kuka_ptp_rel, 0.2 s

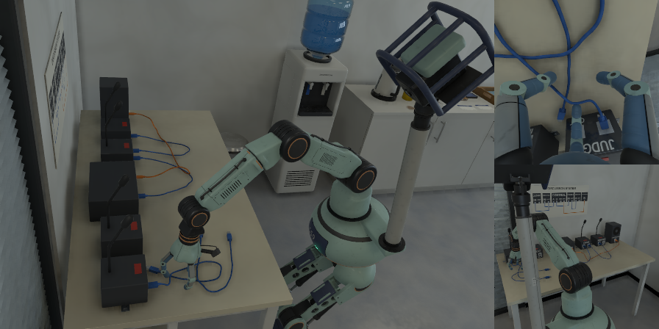R joints -12 45 73 -2 46 -29, 597 140 780, 9 4 -100, 74 67 9, 70, tips 0 -43 146, 37 21 146, -38 22 147. Torso joints 190. Base. Camera 833 1036 1821, -34 -77 -54, -94 31 14

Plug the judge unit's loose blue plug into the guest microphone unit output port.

PTP_REL {A1 0.62, A2 -0.14, A3 -1.15, A4 0.24, A5 1.25, A6 -0.79}
GRIP(67.8)
SET_thumb({thumb_x 0.0, thumb_y 3.1, thumb_z 0.0})
SET_index({index_x -2.7, index_y -1.6, index_z 0.0})
SET_middle({middle_x 1.8, middle_y -1.6, middle_z 0.2})
